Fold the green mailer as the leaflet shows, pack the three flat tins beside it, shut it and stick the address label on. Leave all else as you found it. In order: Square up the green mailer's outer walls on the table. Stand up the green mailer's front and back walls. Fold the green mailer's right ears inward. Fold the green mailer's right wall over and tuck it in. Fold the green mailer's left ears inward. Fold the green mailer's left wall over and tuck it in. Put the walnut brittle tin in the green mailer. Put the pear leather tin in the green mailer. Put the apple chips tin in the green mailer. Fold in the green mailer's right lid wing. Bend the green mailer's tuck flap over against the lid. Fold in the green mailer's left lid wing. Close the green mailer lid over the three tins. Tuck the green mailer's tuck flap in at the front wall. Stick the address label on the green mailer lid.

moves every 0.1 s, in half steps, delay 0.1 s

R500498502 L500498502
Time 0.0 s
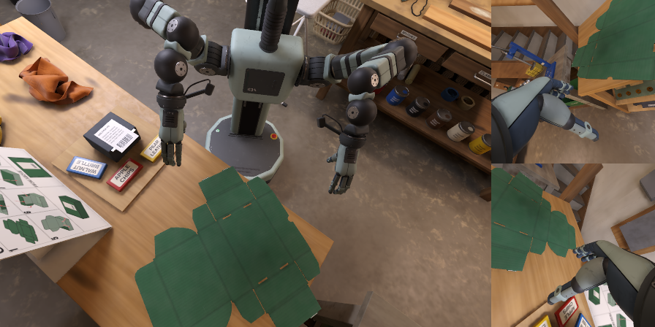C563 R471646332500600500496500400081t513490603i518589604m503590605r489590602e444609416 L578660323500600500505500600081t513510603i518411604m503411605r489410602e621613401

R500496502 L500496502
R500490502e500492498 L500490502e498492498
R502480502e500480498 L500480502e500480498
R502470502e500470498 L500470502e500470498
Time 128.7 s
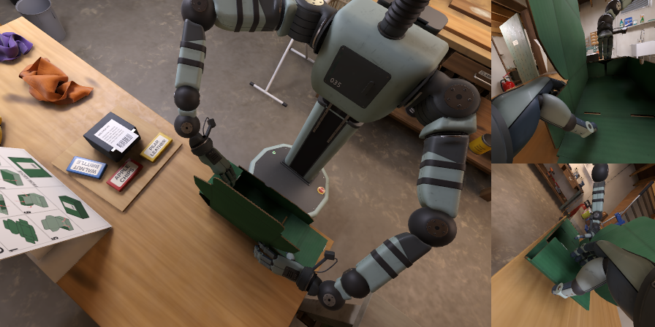C563 R501682328515597481576476439062t513502605i518576605m503577605r489577602e479604410 L539694278473567570593535502075t516502604i517419606m503411605r489410602e622634282

Rt500501500i500497501m500497501r500498500
R498506496498498500500t500504500i500494500m500499500r500495500
R500506492496496498500t500508500i500490500r500492500
R503506490498498496500t500499500i499489500r500490500
R504506490498500498500i499488500m500501500r500489500
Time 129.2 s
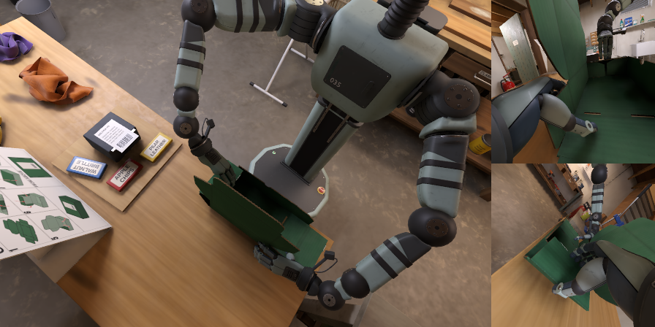C563 R501682327517596480576474441059t513503605i518573605m504576605r490571602e479605409 L539694277473567570594535502075t516502604i517420606m503411605r489410602e622634282

R506506492t499511500i499495500m500497500r500499500
R504506492498500500500t501531497i499488499m500492499r500503500
R507508488t502547489i499480496m500487498
R509508484t503546488i498475495m500488498
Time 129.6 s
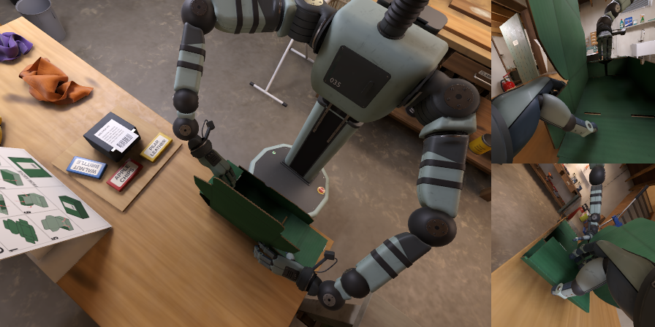C563 R501682327519596479576473441057t513503605i519571605m503574605r489567602e479605408 L539694277473567569594535502075t516502604i517420606m503411605r489410602e622634282

R511506483i498472494m500484498r500499500
R509506482t503542488i498470493m500482497r500497500
R509508482500502502500
R509508484500502504500
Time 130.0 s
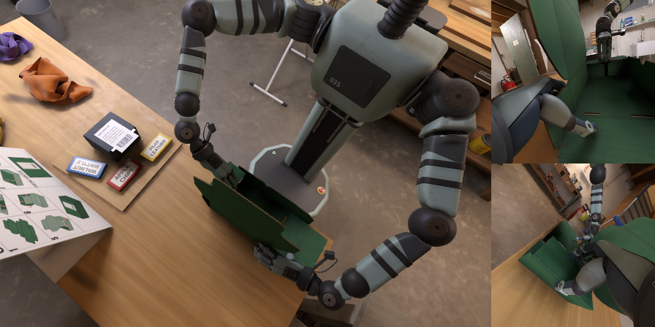C563 R503683325518596480576473441053t513508604i519572606m504575605r490568602e479606406 L539694277473567569594535502075t516503604i517420606m503411605r489410602e622634282

R507510484502502506500
R507510484
R505510486500502502500t505542487
hold
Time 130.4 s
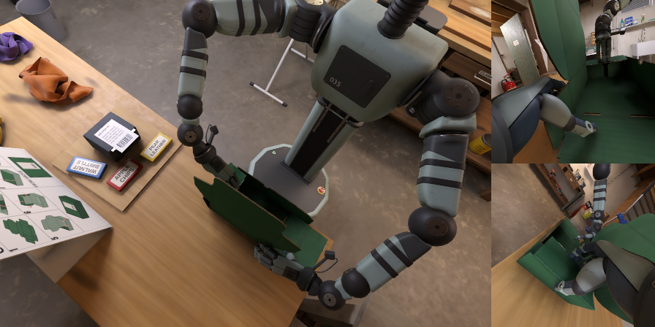C563 R504683323515597482577477440052t512507604i520571606m505574606r490566602e480605403 L539694277473567569593535502075t516503604i517420606m503411605r489410602e622634282

hold
R500508492496502500500 Li502503500
hold
R500506494492500492500
R498500498485498481500t506542487 Li502503501
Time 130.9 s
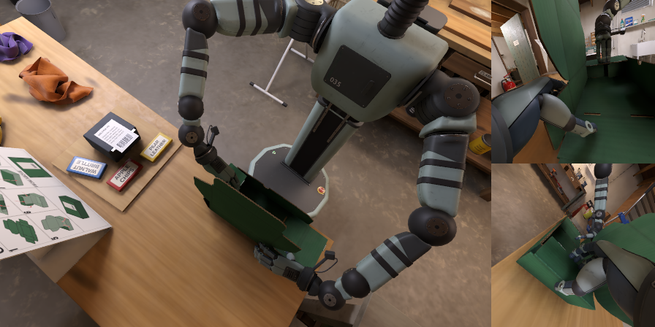C563 R504683323514598483577478440052t512508604i520571606m505574606r490566602e480604403 L539694277473567569593535502075t516503604i517420606m503411605r489410602e622634282

R500498500477496475500
R504496498473496473500 Li503504501
R508498496479498479500
R510500495489498487500t506544487i498473494m499485497
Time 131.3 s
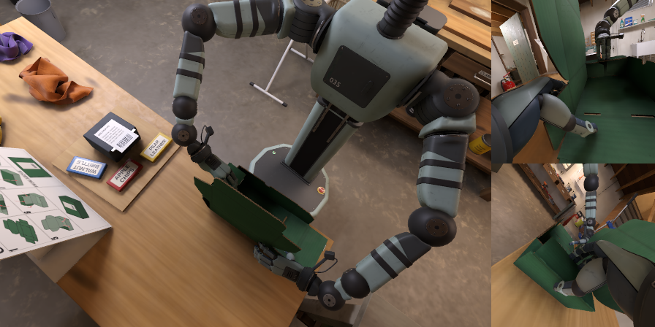C563 R503682323530591472574459446054t513505604i519570606m504573606r490566602e479611407 L539694277473567569594535502075t516503604i517421606m503411605r489410602e622633282

hold
hold
hold
hold
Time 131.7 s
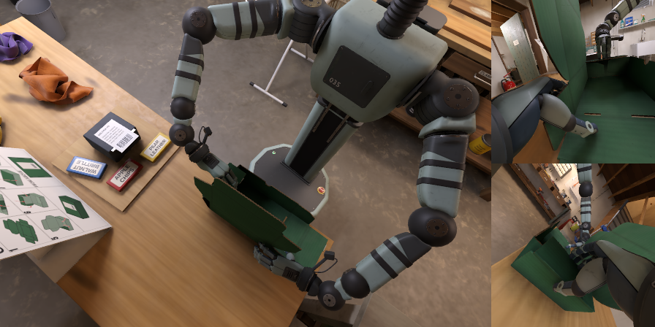C563 R503682323532590471573457448054t514505604i519570606m504573606r490566602e479612407 L539694277473567569594535502075t516504604i518421606m503411605r489410602e623633282

Li502504501
hold
hold
hold
hold
Li502503500
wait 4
Li501503501
hold
Li501504501
hold
Li502504501
hold
hold
hold
Li502503500
hold
Li502502500
Li502502501
hold
Li502503501
hold
hold
Li503502500
hold
Li503501500
hold
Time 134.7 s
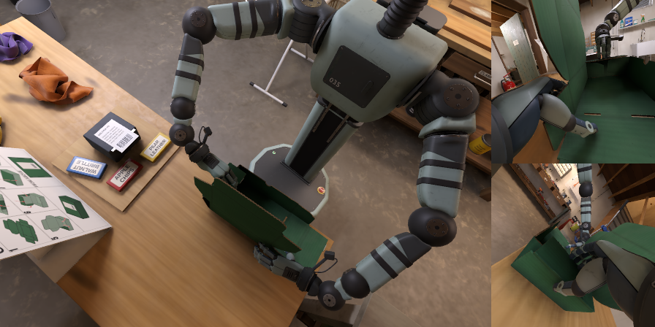C563 R503682323532590471574457448054t514505604i519570606m504573606r490566602e479612407 L539694277473567569594535502075t516503604i518420606m503411605r489410602e622633282

hold
Li502502501
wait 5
Li502501500
hold
Li502500500
hold
hold
Rt502515499i500507500m500510500
Rt500501500i500510500m500518499
Rt500499500i500513499m500518499
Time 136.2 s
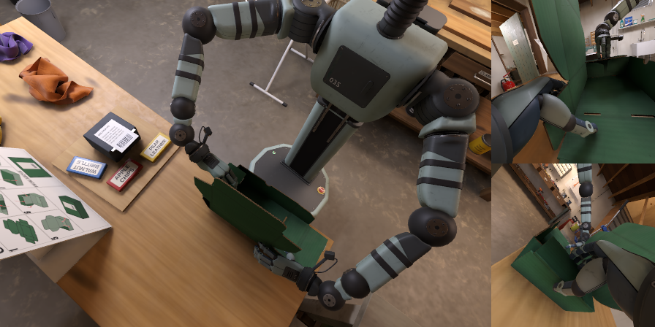C563 R503682323532590470573457448056t514508604i519575606m504577606r490566602e479612407 L539694277474567569594535502076t516503604i518419606m503411605r489410602e622633282

Ri500512498m500518497
Rt499497500i500507499m500508499
Ri500504500m500502500 Li501501500
Ri500502500m500497501
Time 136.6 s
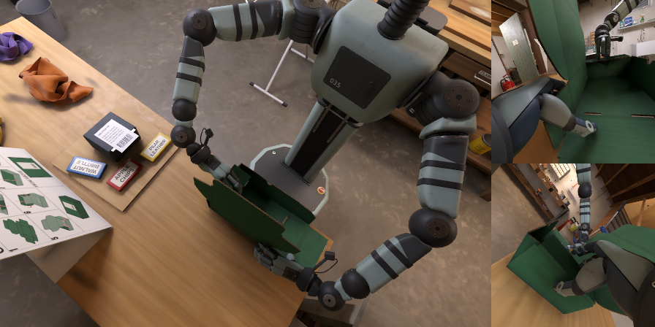C563 R505682322533589469573455448073t514505604i519586604m503596604r489566602e479613407 L539694277474567570594535502076t516503604i518419606m503411605r489410602e623633282

Ri501504499
Ri501504499
hold
Li502502500
hold
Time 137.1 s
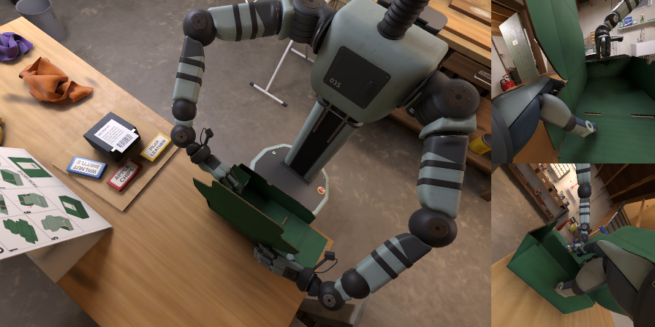C563 R504682322533589469573454448074t514505604i520590604m503593605r489566602e479613407 L539694277474567570594535502076t517503604i517418605m503411605r489410602e622633282

Li502503501
R502500500502500502500
R504504500509502512500 Li502504501
R506508500517504521500 Li502505501
R506512500521506525500
R506516498523506527500
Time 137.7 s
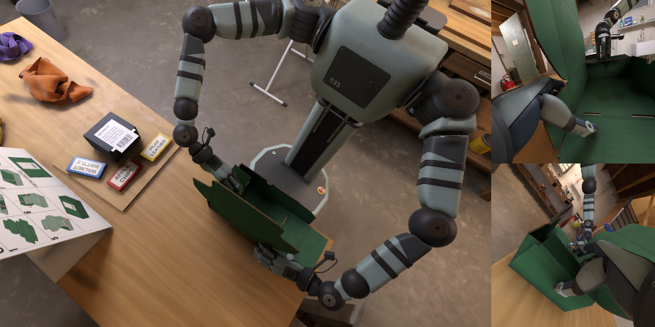C563 R505683322524594475576465444074t513505604i520590604m503593605r489570602e479607405 L539694277474567569594535502076t516503604i517419606m503411605r489410602e622633282

R504520498523504525500
R504522500521502521500
R502516502513502515500 Li502505501
hold
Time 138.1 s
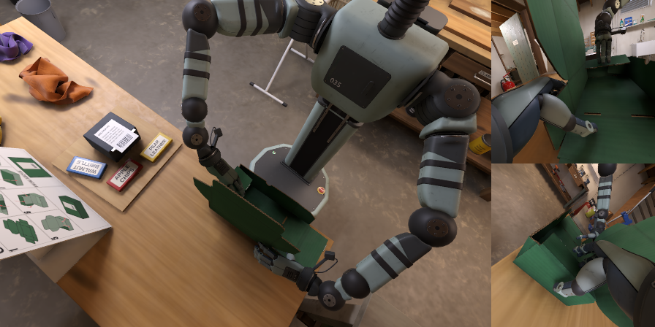C563 R506684322509598485578483440074t513505604i520591604m503593605r490570602e481602400 L539694277474567569594535502075t516503604i517419606m503411605r489410602e622633282

hold
hold
Li502506501
hold
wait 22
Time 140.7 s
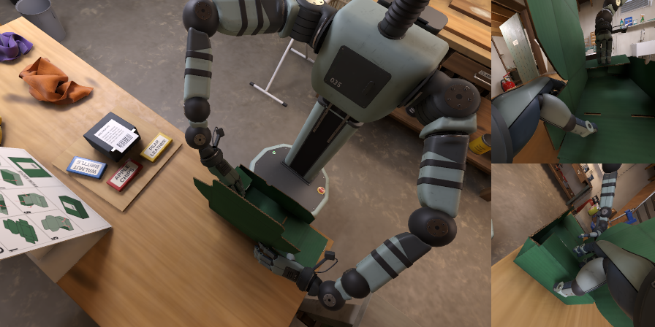C563 R506684321507599485578485440074t513505604i520591604m503593605r490570601e481602400 L539694277473567569594535502075t516503604i517419606m503411605r489410602e622634282

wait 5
R496516506504500498500 L502510506500498502500t490502498
R496512508502500496500 L502510504500494502500
L504510504498492502500i502506501
R498510506504500498500 L504510504498492502500
hold
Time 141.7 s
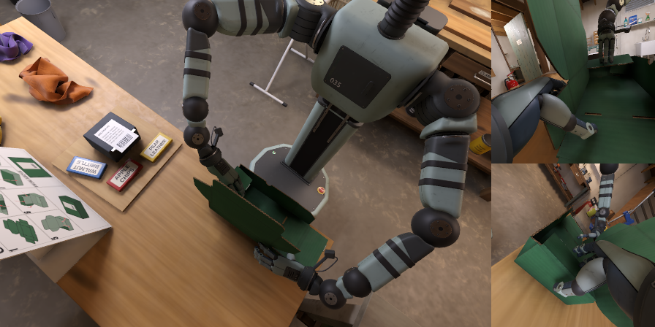C563 R506684322509598484578483440074t513505604i520591604m503593605r489571602e480602401 L539694277470567568593535506076t516504603i519420606m503411605r489410602e626633281

R500510504 L502510504
Lt491502500i500504501
hold
hold
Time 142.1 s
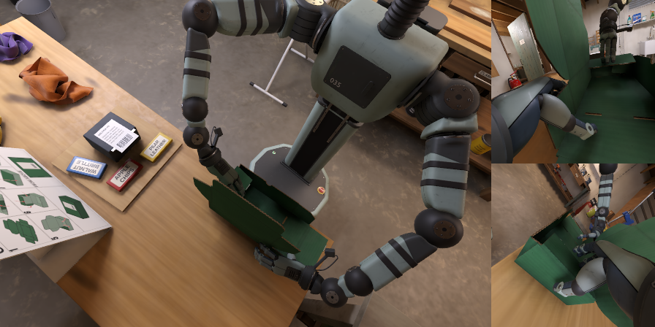C563 R506684322510598484579483441074t513505604i520591604m503593605r489571602e480602401 L539694277469567567593535507075t516504603i519421607m503411605r489410602e626633281

R500504504495500488500 L502510504500498502500i499503500
R500498504487498477500 L504510504500494502500
R500496504489498483500 L504510504500492502500
R500498502 L504510504500494502500i500505501
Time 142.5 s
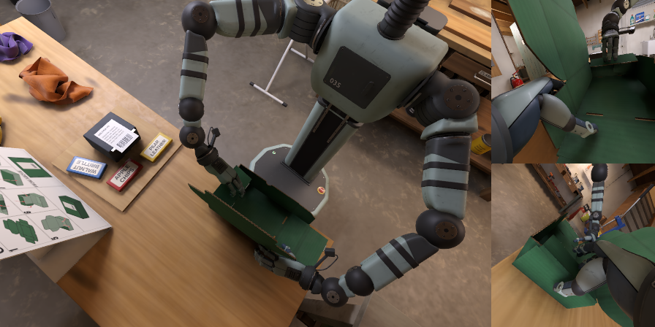C563 R506684322519596479577472442074t513505604i520591604m503593605r489567602e480605403 L539694276468567567593535510076t516504604i517420606m503411605r489410602e627633281

L506510506500496502500
Lt490500499i501504501
hold
Li501503501
